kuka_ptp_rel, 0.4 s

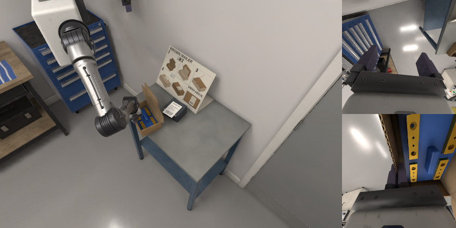R joints 6 65 -71 120 27 -60 -30, 188 -321 900, 0 0 -100, 99 11 0, 3. L joints 63 75 -59 124 88 -98 46, 400 378 1274, 0 0 -100, 0 -100 0, 94. Torso joints 584. Base. Camera 116 -1109 1949, 23 56 -79, 92 -39 -1

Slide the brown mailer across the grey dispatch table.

R: PTP_REL {A1 -0.14, A2 -10.63, A3 2.54, A4 0.82, A5 -2.55, A6 -11.82, A7 13.69}
R: GRIP(0.5)
